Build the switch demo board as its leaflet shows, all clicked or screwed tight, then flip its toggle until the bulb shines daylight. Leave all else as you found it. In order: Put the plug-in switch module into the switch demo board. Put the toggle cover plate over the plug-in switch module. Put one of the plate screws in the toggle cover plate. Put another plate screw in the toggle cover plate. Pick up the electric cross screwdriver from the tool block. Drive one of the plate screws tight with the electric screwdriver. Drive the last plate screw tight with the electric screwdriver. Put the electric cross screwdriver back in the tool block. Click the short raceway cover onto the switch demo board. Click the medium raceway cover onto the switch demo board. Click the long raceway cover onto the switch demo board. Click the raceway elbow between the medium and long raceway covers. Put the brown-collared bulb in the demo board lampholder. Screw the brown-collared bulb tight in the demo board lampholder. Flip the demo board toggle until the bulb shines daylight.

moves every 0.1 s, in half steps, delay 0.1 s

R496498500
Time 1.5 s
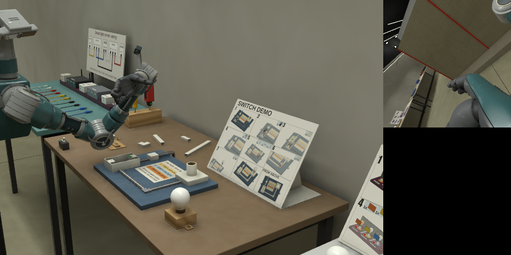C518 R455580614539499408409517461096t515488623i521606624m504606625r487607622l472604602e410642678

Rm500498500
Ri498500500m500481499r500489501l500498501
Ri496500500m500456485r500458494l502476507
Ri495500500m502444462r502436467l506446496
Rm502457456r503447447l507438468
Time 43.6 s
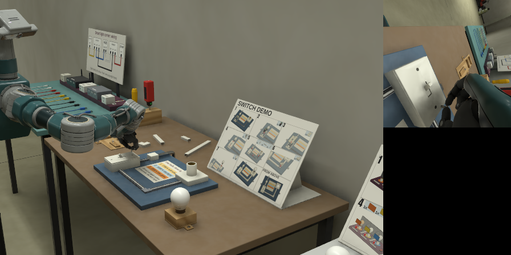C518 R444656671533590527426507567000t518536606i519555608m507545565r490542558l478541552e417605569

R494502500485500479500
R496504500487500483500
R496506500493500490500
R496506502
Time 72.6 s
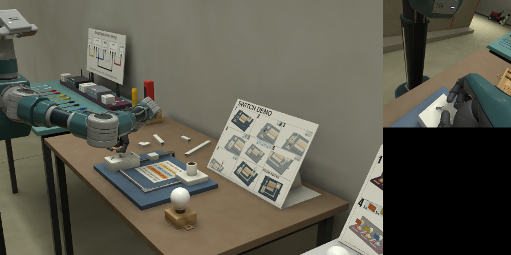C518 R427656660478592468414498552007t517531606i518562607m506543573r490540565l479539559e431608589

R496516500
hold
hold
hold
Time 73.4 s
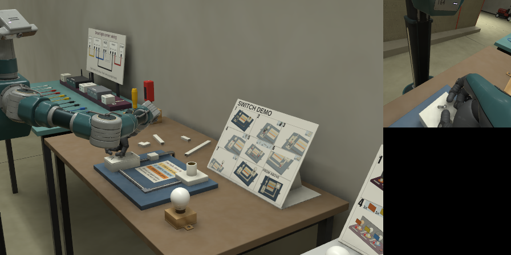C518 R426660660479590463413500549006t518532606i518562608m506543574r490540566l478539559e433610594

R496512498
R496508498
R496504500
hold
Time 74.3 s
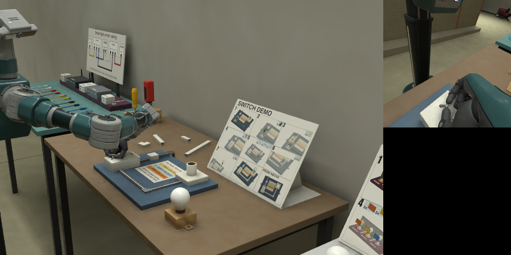C518 R426662660479590463413500549000t518535606i518558608m506543574r490540566l478539559e432611593

hold
Rt500497500i500499500
Rt500500499i500499499m500500498r500500499l501500499
Ri500499498m500500497r500500497l501500497
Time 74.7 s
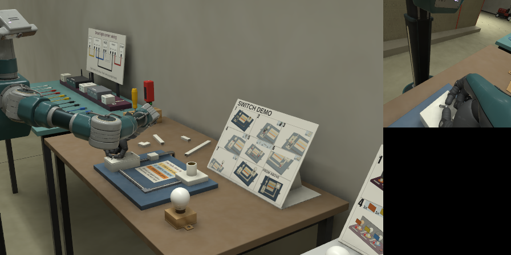C518 R426662660479590463413500549000t517535606i519556608m506543574r490540566l478539559e432611593

R498500500t500504499i500497499m500500497
Rm500500497r500500497
Rt500502500i500499500m500500497r500500497l500500498
Rm500500497l500500498
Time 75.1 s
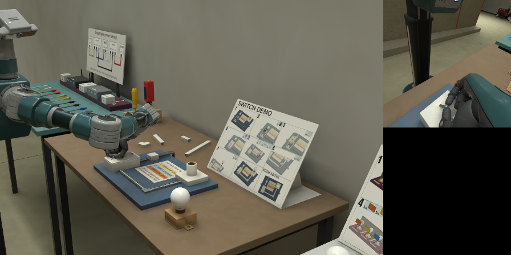C518 R426662660479590463413500549000t517536605i519555607m506544570r490540562l479539557e432611593

Rm500500497r500501498l500501498
Ri500499500m500500499
hold
hold
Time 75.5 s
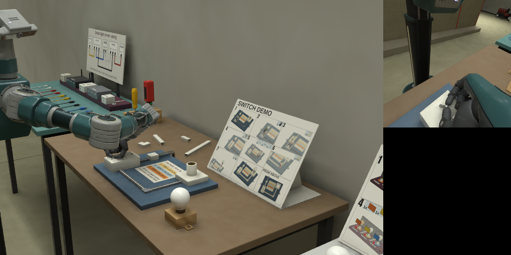C518 R426662660479590463413500549000t517536606i519555607m506544568r490541560l479540554e432611593

R498496500
R498490500
R496482500
R494476498i500498499
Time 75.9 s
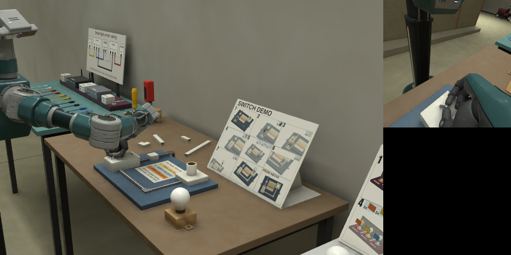C518 R426661660479590463413500549000t517536606i519555607m506544568r490541560l479540554e432611593

R494474494506500496500t501502499
R494478494514500493500i500498500
R494486496525500489500
R494492496533500486500
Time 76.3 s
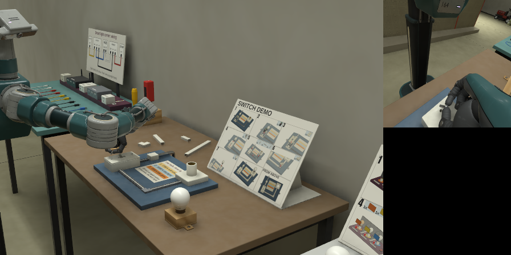C518 R425656659482594470413499549000t518536606i519555608m506544568r490541560l479540554e431609589

R494494496535500484500
R494496496535500484500
R496496496535500484500
R496496496537500484500
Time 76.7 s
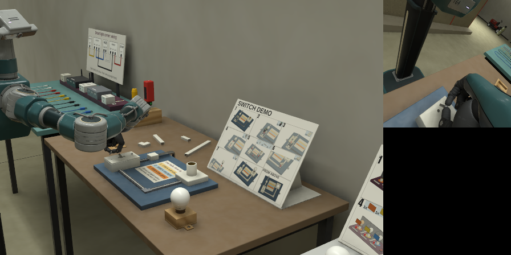C518 R425655659494600495413497548000t518536606i519555608m506544568r490541560l479540554e424607578

R494496498537500484500
R494498498535500482500
R494498496535500482500
R494498496537500484500
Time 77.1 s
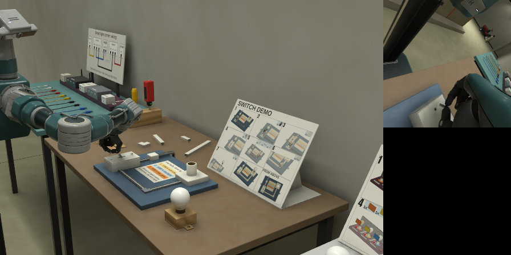C518 R425655659507597522412495547000t518536606i519555608m506544568r490541560l479540554e415604567

R494498496537500484500
R496498498537500484500
R496500498535500484500
R496500498535500484500
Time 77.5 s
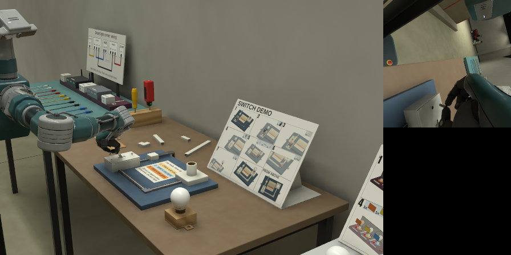C518 R425654659518586548411493546000t518536606i519555608m506544568r490541560l479540554e404600558

R494500498537500484500
R496500498537500484500
R496502500533498486500
R496506502527498488500
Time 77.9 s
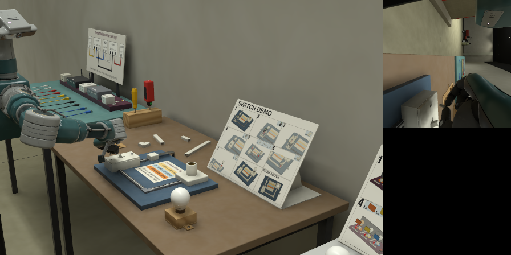C518 R425654659527568568411491544000t518536606i519555608m506544568r490541560l479540554e396595553

R498508500517500491500
R498510500
hold
hold
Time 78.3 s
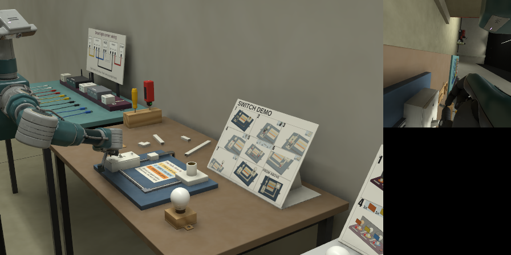C518 R425655659530559575410492543000t518536606i519555608m506544568r490541560l479540554e394594552

hold
R496500504
R498500506500498500500i501497498 B500500498
R498500508 B500500496
R498498508500498500500 B500500494
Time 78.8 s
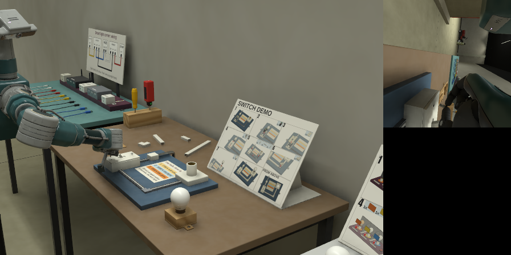C518 R425655659530559575410491543000t518536606i519555608m506544568r490541560l479540554e394595552

R497498512500496500500 B500500492
R499500516500496498500 B500500490
R499500518500496498500 B500500488
R497498520500494500500 B500500487
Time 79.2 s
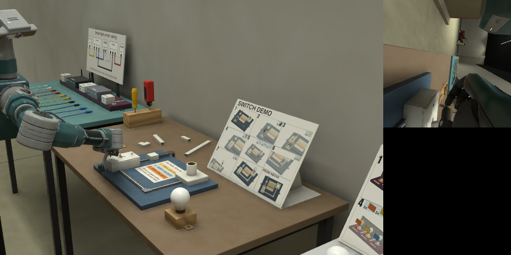C518 R425655659530559575410492543000t518536606i519555608m506544568r490541560l479540554e394596552

R497498522500494500500 B500500485
R497500524500494500500 B500500483
R496500526500492500500 B500500482
R496498530500492500500 B500500481
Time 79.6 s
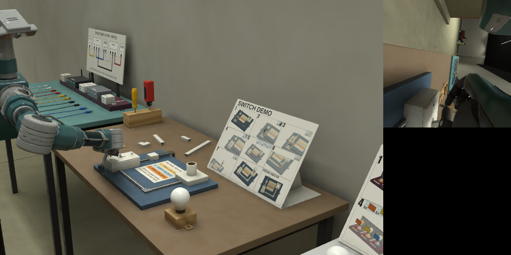C518 R425655659530559575410492543000t518536606i519555608m506544568r490541560l479540554e394599550

R498498532500492500500 B500500480
R498500532500492500500 B500500478
R496500532500492500500 B500500478
R496498532500490498500 B500500477
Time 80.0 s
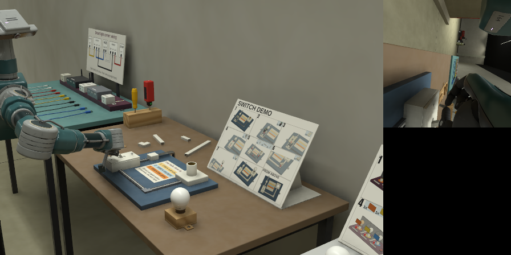C518 R425655660530559575410491543000t518536606i519555608m506544568r490541560l479540554e394602550

R496498534500490500500 B500500477
R496500536500490500500e535510522 B500500476
R496500536500490500500 B500500476
R498498536500492500500 B500500476
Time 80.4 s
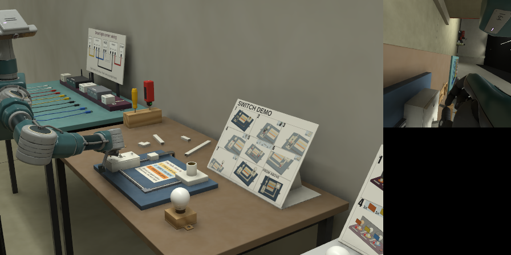C518 R425656660529559575410491542000t518536606i519555608m506544568r490541560l479540554e393606549

R496498536500492500500 B500500476
R496498534500490498500 B500500477
R496500534500490498500 B500500477
R498500534500492500500 B500500478
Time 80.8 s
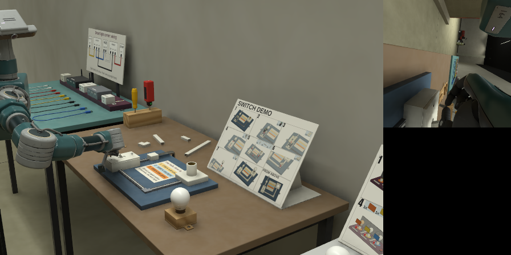C518 R425655660530559575410491542000t518536606i519555608m506544568r490541560l479540554e392608548

R498498532500492500500 B500500478
R496498530500492500500 B500500480
R496500528500492500500 B500500481
R496500526500492500500 B500500482
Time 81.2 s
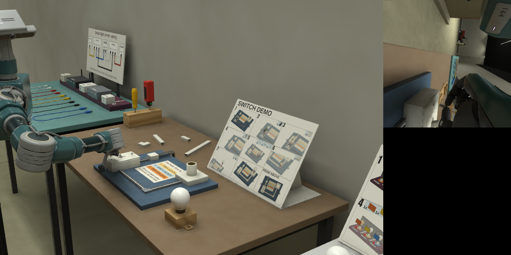C518 R425655660530559575410491542000t518536606i519555608m506544568r490541560l479540554e392611548

R497500524500494500500 B500500483
R497498524500494500500 B500500485
R497498522500494500500 B500500487
R499500518e515496511 B500500488
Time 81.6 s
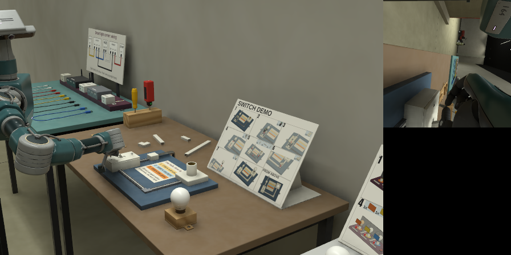C518 R425655660529559575410491542000t518536606i519555608m506544568r490541560l479540554e391613548

R499500516500496500500 B500500490
R497498512 B500500492
R497500510 B500500494
R498498508498498498500 B500500496
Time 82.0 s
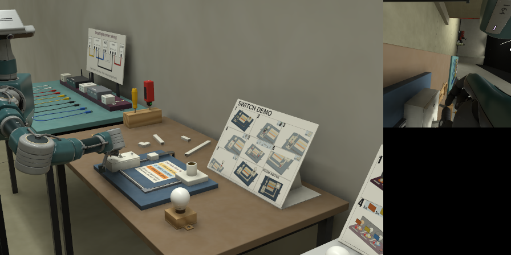C518 R425655660529559575410491542000t518536606i519555608m506544568r490541560l479540554e391612548

hold
R498500502500500500500
R498500502
hold
